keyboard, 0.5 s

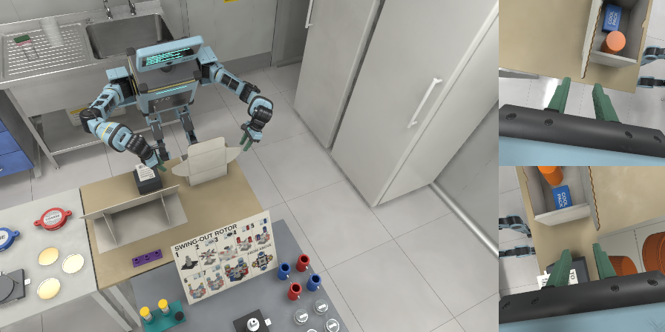R -360 1292 1019, 39 91 17, 41 0 -91, 36. L 30 1287 1161, -41 89 -19, -40 1 91, 37. Base. Camera 1483, 4 78 62, 100 -5 0

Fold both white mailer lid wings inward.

R> d18 s22 i2 l4
